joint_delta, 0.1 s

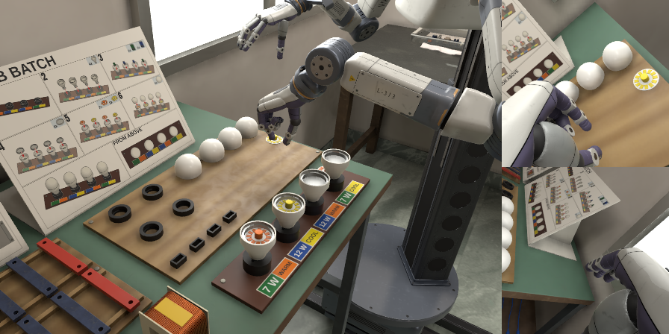R joints 10 30 -32 133 15 -67 22, 464 -83 988, 30 16 -94, 83 44 34, 96, tips 15 -12 123, 21 106 124, 4 106 125, -13 107 122, -28 104 102. L joints -3 50 -11 123 50 -64 -2, 431 255 909, -1 -1 -100, -83 56 0, 10, tips 15 -29 124, 15 -65 126, 6 -44 74, -10 -40 66, -22 -39 59. Torso joints 782. Base. Camera 489 1061 1358, 0 -84 -55, -100 -1 1

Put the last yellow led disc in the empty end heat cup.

R500500500500500501500500t500500500 L556442418494456478485499t500500500i500500500m500501500r500500499l500500500 B500500500
